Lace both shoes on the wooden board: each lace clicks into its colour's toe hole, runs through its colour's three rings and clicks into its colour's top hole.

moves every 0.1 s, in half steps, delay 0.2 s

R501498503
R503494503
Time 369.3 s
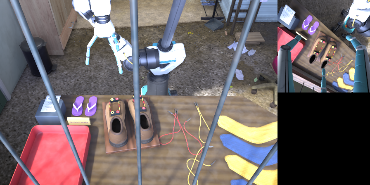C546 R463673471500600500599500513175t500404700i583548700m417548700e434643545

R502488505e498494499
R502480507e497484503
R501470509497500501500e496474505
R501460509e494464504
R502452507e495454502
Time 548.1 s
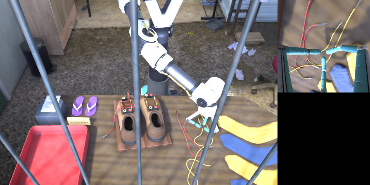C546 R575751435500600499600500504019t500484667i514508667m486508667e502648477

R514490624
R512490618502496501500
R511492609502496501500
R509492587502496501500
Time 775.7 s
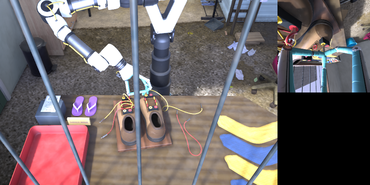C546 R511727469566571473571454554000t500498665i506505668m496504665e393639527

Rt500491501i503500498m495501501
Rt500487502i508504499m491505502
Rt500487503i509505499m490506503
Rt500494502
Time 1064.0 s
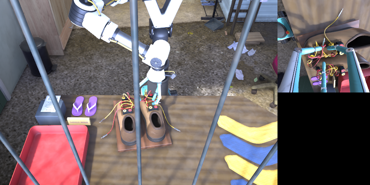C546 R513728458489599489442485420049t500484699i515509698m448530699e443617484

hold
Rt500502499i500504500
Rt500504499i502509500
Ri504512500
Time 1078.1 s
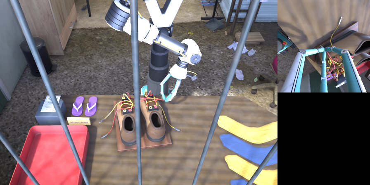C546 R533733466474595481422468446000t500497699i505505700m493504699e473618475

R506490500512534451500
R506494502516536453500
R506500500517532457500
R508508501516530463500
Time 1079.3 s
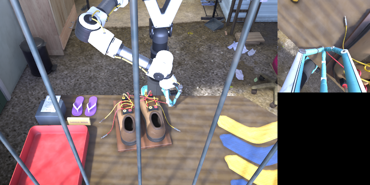C546 R542745467521598499404521480000t500496699i505505700m493504699e448637481

hold
R501508503
hold
Rt500508497i490493495m510494496
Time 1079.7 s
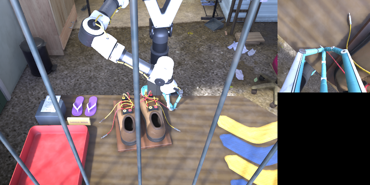C546 R542751466521598499404521480000t500497699i505505700m493504699e449640480

Rt500512495i485490492m516491493
hold
Rt500512496i484489493
Rt500496500i504501500m497502499
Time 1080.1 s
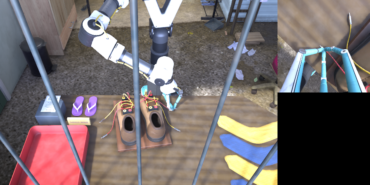C546 R542751466522598499404521480000t500498698i505504699m493503699e449640480

hold
Rt500496500m496503500
Rt500495501i505502500m495503501
Rt500494501i505502500
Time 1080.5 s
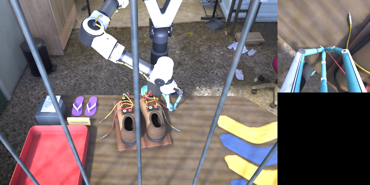C546 R542751467521598499404521480004t500495698i508505699m491505698e449640480

Rt500494501
Rt500494500
Rt500496500
hold
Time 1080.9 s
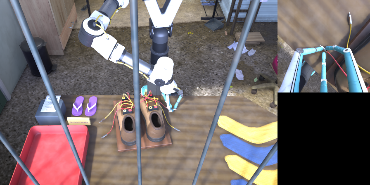C546 R542751467521598499404521480015t500488699i513507699m487507699e449640480

hold
hold
R504484501t500501500i499500500m501500500
R504474501499498502500t500503499i495497498m505497498
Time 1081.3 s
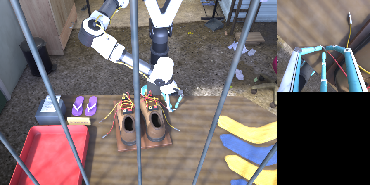C546 R542751467521598499404521480017t500485699i513507699m487507699e449640480

R504472501498484512500t500501500i499500500m501500500
R503480503495470524500t500502500i496498499m504498499
R505490504496458533500t500499501i502501501m497501501
R505498504497456535500i502501501m498501501e580476475
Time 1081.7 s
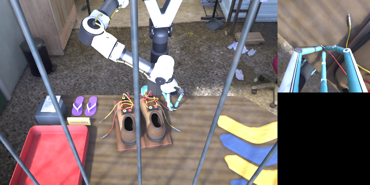C546 R542748467518598499405518476013t500486699i511506699m490506699e452637479

R505500504499466525500
hold
hold
hold
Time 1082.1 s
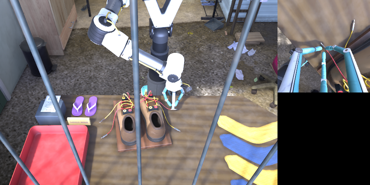C546 R542748467502600500411501455015t500486699i512507699m488507700e463634476

hold
hold
R500510500499492502500
R501520498501486503500
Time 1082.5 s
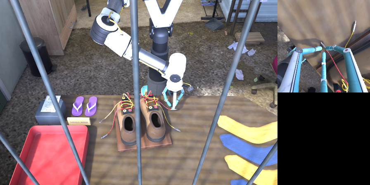C546 R542748467501600500411500454015t500486699i512507699m488507700e463634476

R501528498501486503500
R502524501
hold
R501506503
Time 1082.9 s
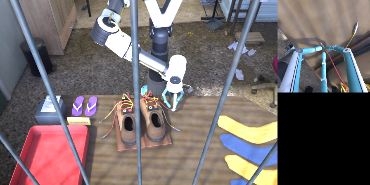C546 R541752466499600500415500448015t500486699i512507699m488507700e465636476

R501502503
hold
hold
Rt500505500i496498500m504498500
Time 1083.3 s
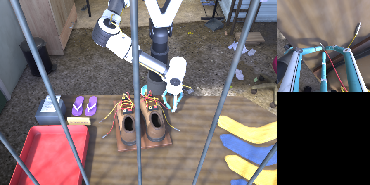C546 R541752466499600500415500447015t500486699i512507699m488507699e465637476

hold
Rt500505500m504498500
Rt500505500i500499500m504498500
Rt500505500m504498500
Rt500505500m505497500
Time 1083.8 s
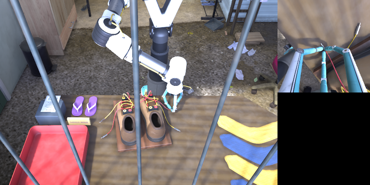C546 R542752466500600500415500447008t500490700i510506700m491505700e465637476

Rt500505500i500499500m505497500
Rt500503499i496497499m503498499
Rt500507496i490494496m509495495
hold
